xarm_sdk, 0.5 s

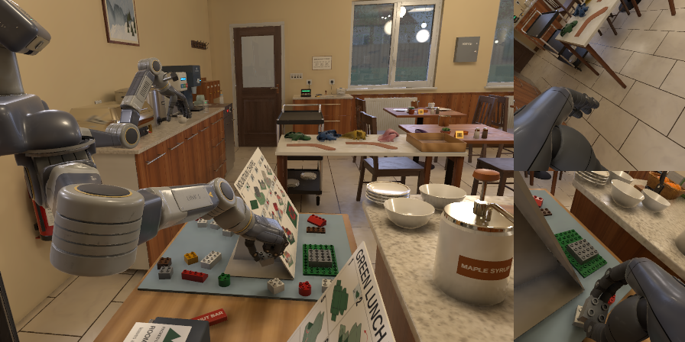R 462 -323 114, 15 21 -97, 95 -30 8, 26, tips 15 27 124, 23 68 125, 7 68 125, -10 42 56, -22 42 51. L 620 470 357, 0 0 -100, -94 -34 0, 96, tips 15 12 123, 21 -106 124, 4 -106 125, -13 -107 122, -28 -104 102. Base. Camera 15 -914 548, 56 77 -29, 80 -60 -3
right.set_servo_cartesian([462.4, -323.3, 114.4, 175.3, -14.0, 73.5])
right.set_gripper_position(226)
right.move_thumb(15.4, 27.2, 123.8)
right.move_index(23.5, 67.7, 125.1)
right.move_middle(7.1, 67.7, 124.7)
right.move_ring(-10.3, 42.4, 55.8)
right.move_little(-22.0, 41.9, 50.6)
left.set_servo_cartesian([620.0, 469.5, 356.9, 179.9, 0.0, -70.1])
left.set_gripper_position(850)
left.move_thumb(15.0, 12.0, 123.1)
left.move_index(21.1, -105.7, 124.2)
left.move_middle(4.0, -106.2, 125.3)
left.move_ring(-12.5, -106.9, 121.5)
left.move_little(-28.1, -104.4, 102.2)
base.move(0.0, 0.0, 0.0)

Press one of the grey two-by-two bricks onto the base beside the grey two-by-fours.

right.set_servo_cartesian([577.4, -354.7, 115.8, 178.4, -11.6, 55.9])
right.set_gripper_position(97)
right.move_thumb(18.4, 57.2, 112.8)
right.move_index(21.4, 51.2, 120.1)
right.move_middle(6.1, 52.2, 118.7)
right.move_ring(-10.6, 42.6, 55.7)
right.move_little(-21.3, 41.1, 50.9)
left.set_servo_cartesian([620.0, 469.6, 357.1, 179.9, 0.0, -70.1])
